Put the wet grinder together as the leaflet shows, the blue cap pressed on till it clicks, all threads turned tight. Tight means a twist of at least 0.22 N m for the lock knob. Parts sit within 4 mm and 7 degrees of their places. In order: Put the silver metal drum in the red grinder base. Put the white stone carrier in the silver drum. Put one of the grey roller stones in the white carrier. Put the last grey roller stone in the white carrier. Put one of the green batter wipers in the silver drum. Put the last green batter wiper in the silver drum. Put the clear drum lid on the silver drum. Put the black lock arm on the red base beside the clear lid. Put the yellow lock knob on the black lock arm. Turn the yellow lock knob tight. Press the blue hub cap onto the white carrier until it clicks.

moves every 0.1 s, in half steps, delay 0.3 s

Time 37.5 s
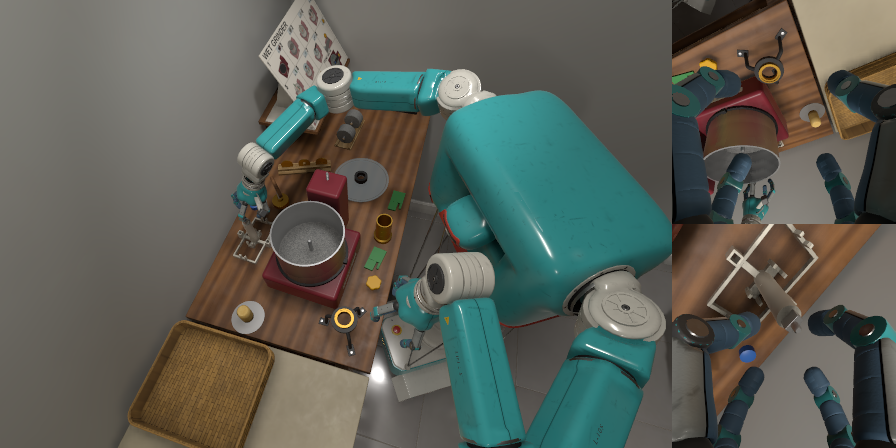C558 R426715402469595494411473536048t500469623i531500623m500531623r469500623e493652457 L524662307473596504510507401080t500547623i546500623m500454623r454500623e554629236

R486542498
R484550497501500498500
R484546497501500498500
R488538498
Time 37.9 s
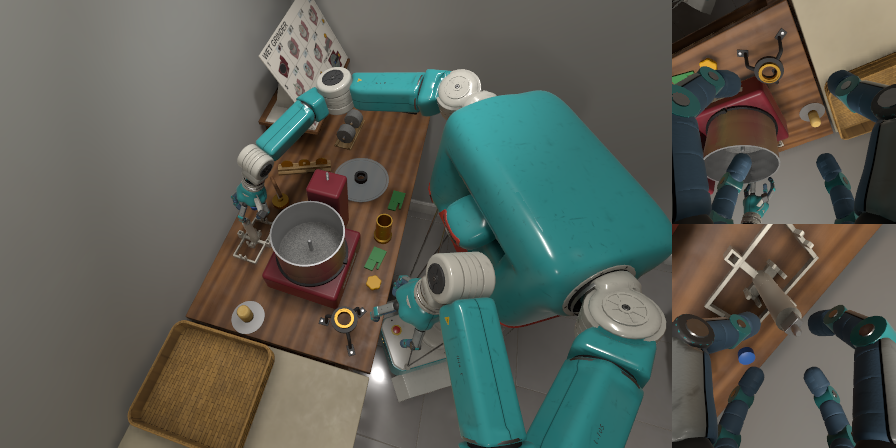C558 R425720402469595494411473536048t500469623i531500623m500531623r469500623e493655454 L524662307473596504510507401080t500547623i546500623m500454623r454500623e554629236

R490534499
R492528499
R494524498
R496512499
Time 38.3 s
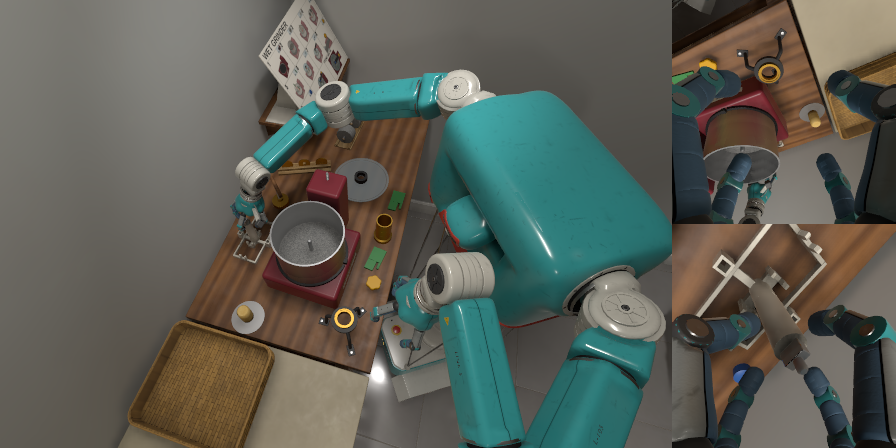C558 R422729402470595494410474536048t500469623i531500623m500531623r469500623e492660449 L524662307473596504510507401080t500547623i546500623m500454623r454500623e554629236

hold
hold
R502496501
Rt500504500i496500500m500496500r504500500
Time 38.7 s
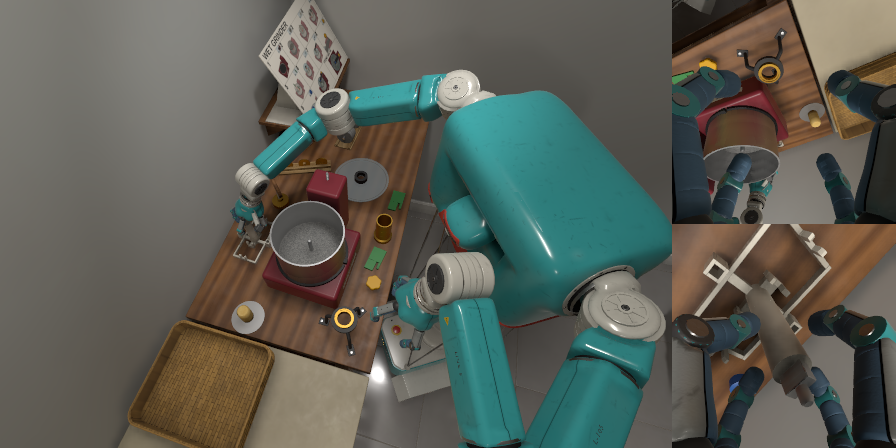C558 R420733401470595494410474536048t500469623i531500623m500531623r469500623e492662446 L524662307473596504510507401080t500547623i546500623m500454623r454500623e554629236

Rt500512500i488500500m500488500r512500500
Ri488500500r512500500
Rt500512500i487500500m500488500r512500500
Rt500504499i494500498m500494498r506500498
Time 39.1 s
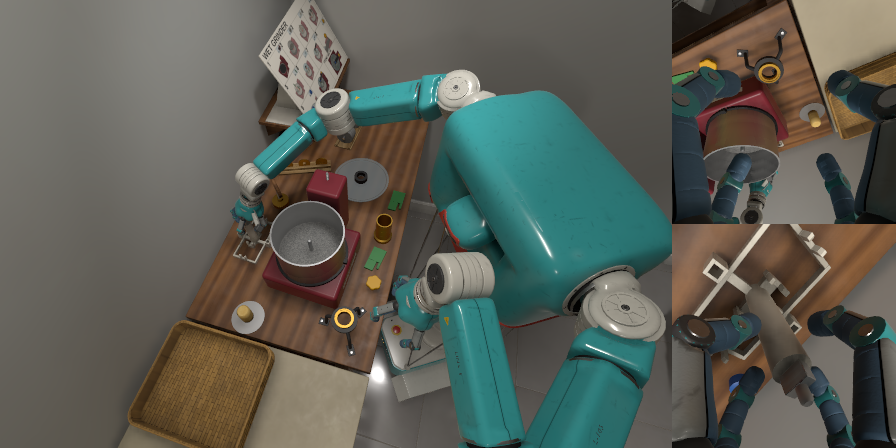C558 R420733401470595494410474536041t500474623i528500623m500528623r473500623e493662446 L524662307473596504509507401080t500547623i546500623m500454623r454500623e554629236

Rt500513493i480500489m500480489r520500489
Rt500525483i465500473m500465473r534500474
R501496498t500528479i462500468m500462468r536500469
R501496498500502500500t500521486i469500477m500468477r530500479
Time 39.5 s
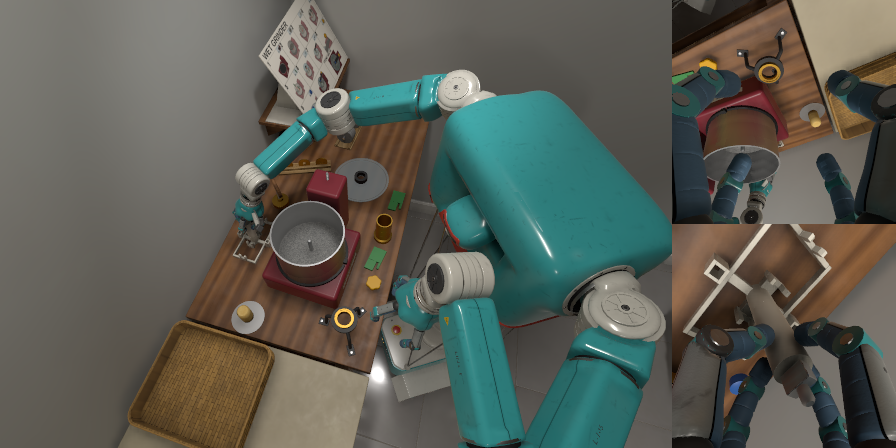C558 R420733402470595494410474536023t500482623i518500623m500518623r483500622e493662446 L524662307473596504509507401080t500547623i546500623m500454623r454500623e554629236

Ri469500477
Rr528500480
hold
hold
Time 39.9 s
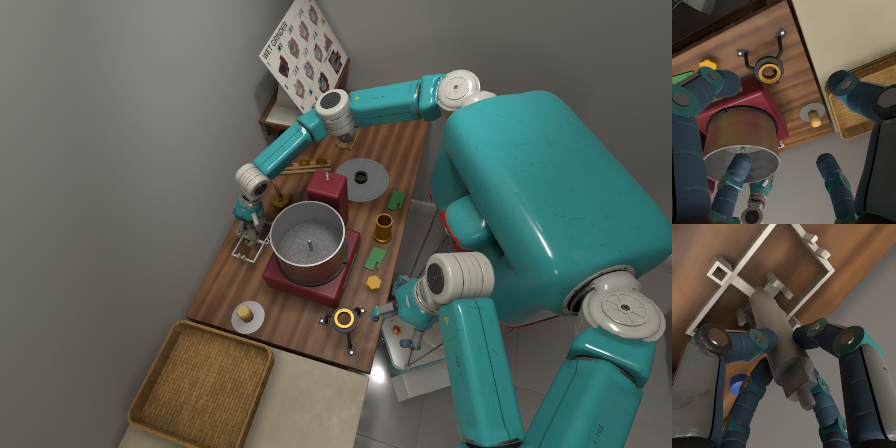C558 R420733401470595495411474536020t500484621i517500622m500518622r484500621e492662446 L524662307473596504509507401080t500547623i546500623m500454623r454500623e554629236

hold
R502492501
R503474499
R502452494499498502500
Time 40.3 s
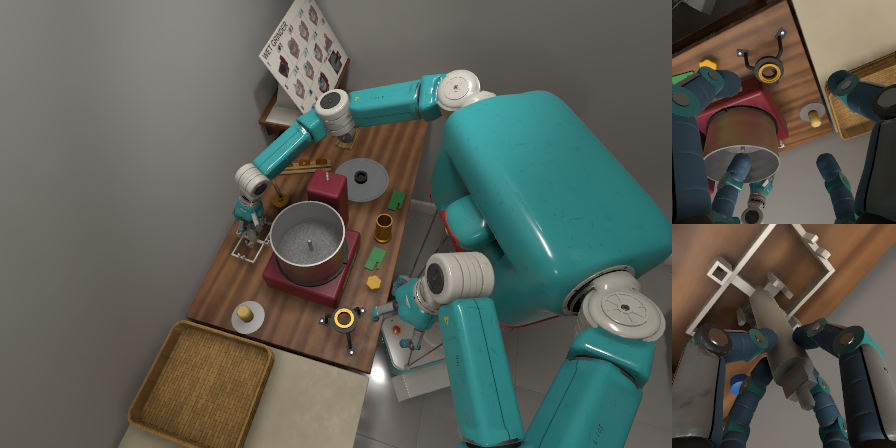C558 R420733401470595495411474536020t500484621i517500622m500518622r484500621e492662446 L524662307473596504509507401080t500547623i546500623m500454623r454500623e554629236

R499430483498496506500e494464513
R499414470497496510500t500522485i467500474m500467474r530500478e492458510
R498404461496494511500t500525483i464500470m500463470r534500474e492456506
R502402456497494510500t500527479i461500465m500461465r537500469
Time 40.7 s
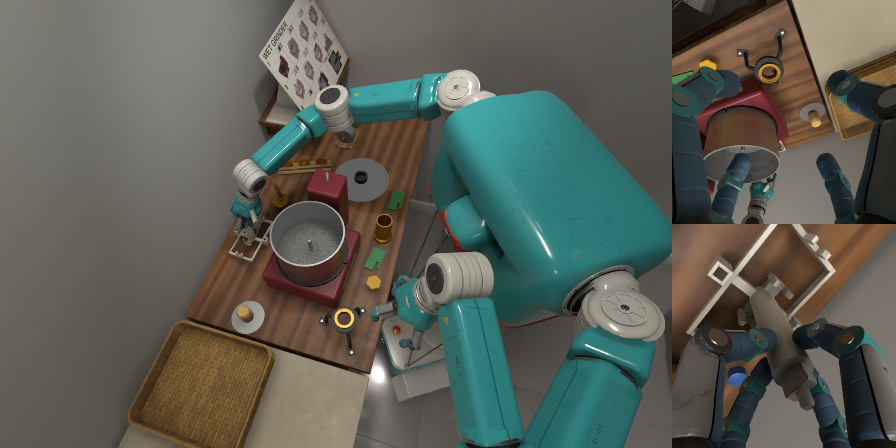C558 R420722399468594493411472535020t500484621i517500622m500518622r484500621e492658448 L524662307473596504509507401080t500547623i546500623m500454623r454500623e554629236

R504404455498494506500t500528477i460500462m500460462r538500466
R508404456499492504500t500528478
R513404454499490502500r537500467
R516404451500490500500
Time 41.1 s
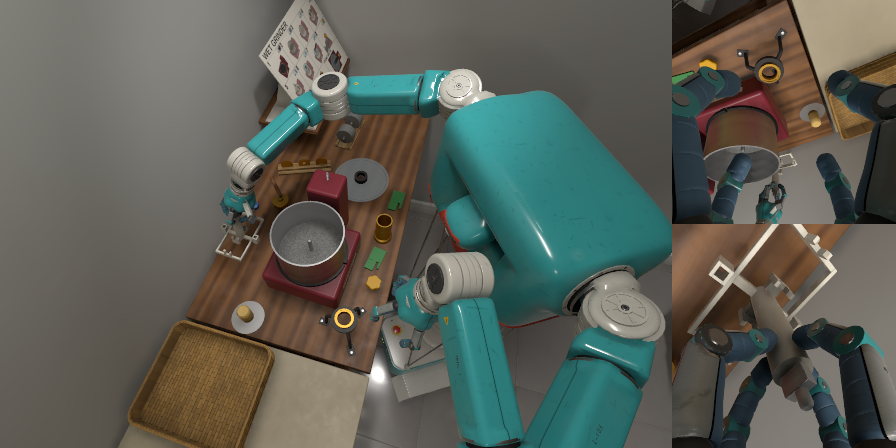C558 R419704390463592490411467532020t500485621i517500622m500518621r485500621e490649447 L524662307473596504509507401080t500547623i546500623m500454623r454500623e553629236

R524410451500492500500
R532412447500490500500e495454475 Le499500502
R543420447500490500500e495456475
R552426443499490497500e499460477
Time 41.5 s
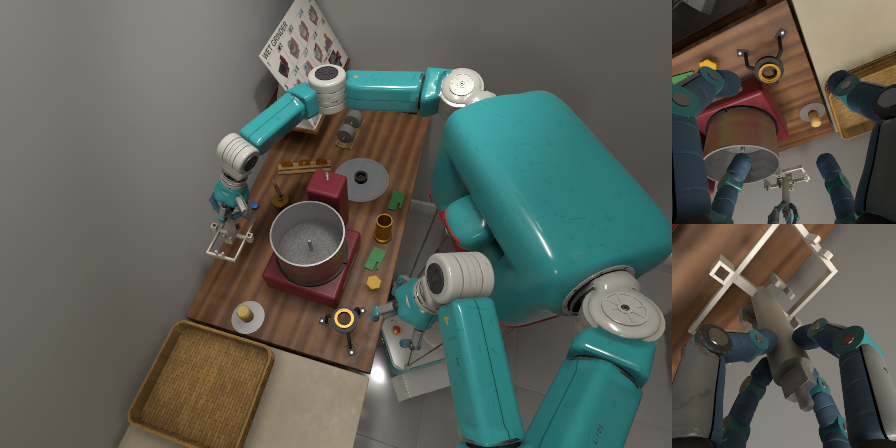C558 R423684380463592487409467526020t500485621i517500622m500517621r485500621e488640443 L524662307473596504509507401080t500547623i546500623m500454623r454500623e553629236

R563440443499488497500e501470484
R573454444499488497500
R579460444499490497500
R587478446499490496500
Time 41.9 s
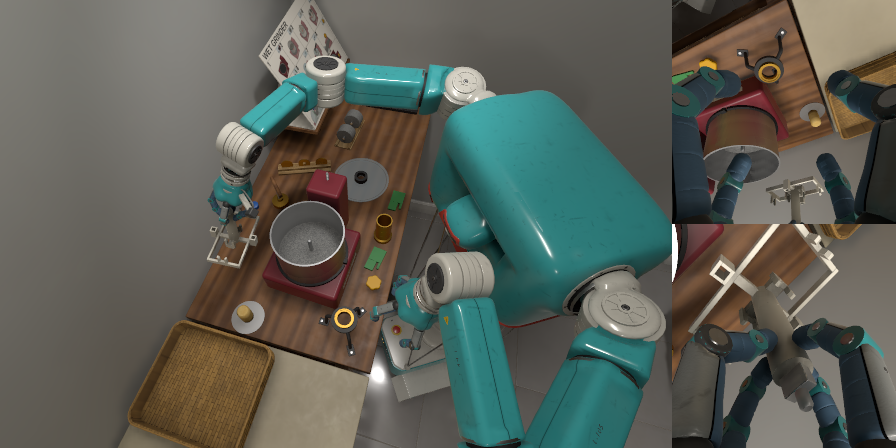C558 R433670367465592484407468518020t500485621i517500622m500517621r485500621e488632438 L524662307473596504509507401080t500547623i546500623m500454623r454500623e553630236

R591486448499490496500
R590494450502492494500
R590500451504492493500
R587502453506494494500
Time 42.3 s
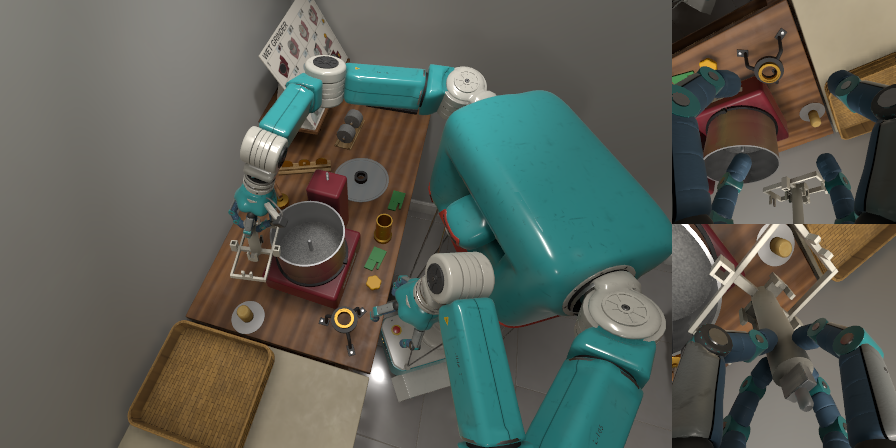C558 R452664355469593481405471511020t500485621i517500622m500517621r485500621e488629433 L524662307473596504509507401080t500547623i546500623m500454623r454500623e553629236

R574502461508496496500
R557502468507496498500
R531500483
hold
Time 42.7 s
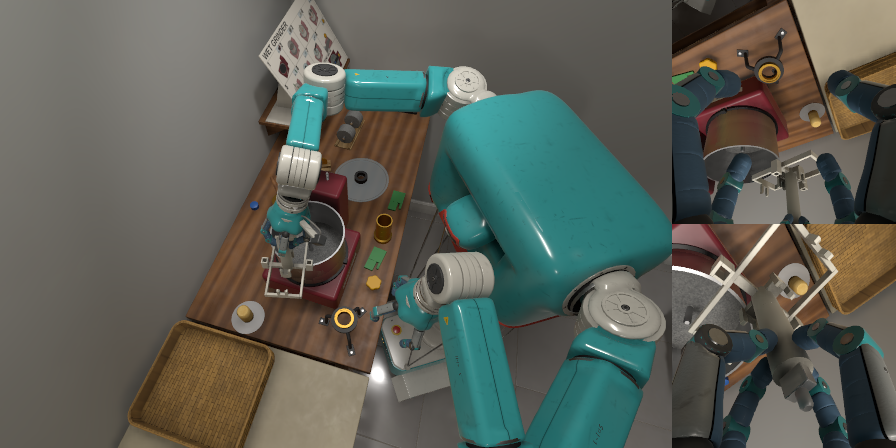C558 R470665345473595484404474506020t500485621i517500622m500517621r485500621e488628425 L524662307473596504509507401080t500547623i546500623m500454623r454500623e553629236

hold
hold
Ri460501462m501460462r537501468 B500500499
Ri460501462m501460462r537501468 B500500491
